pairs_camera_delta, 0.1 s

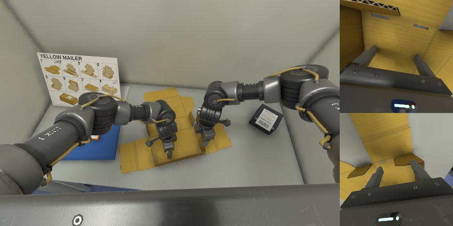R 153 112 799, 1 54 84, 22 82 -53, 76. L -15 169 851, 0 53 85, -23 -83 51, 103. Base. Camera 827, 0 -53 -85

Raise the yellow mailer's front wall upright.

R: position x=+0 y=-1 z=+15 rotation rx=+1.1 ry=-0.2 rz=+0.1 grip=+1 | L: position x=-1 y=+6 z=+8 rotation rx=+0.0 ry=+0.0 rz=+0.2 grip=-16
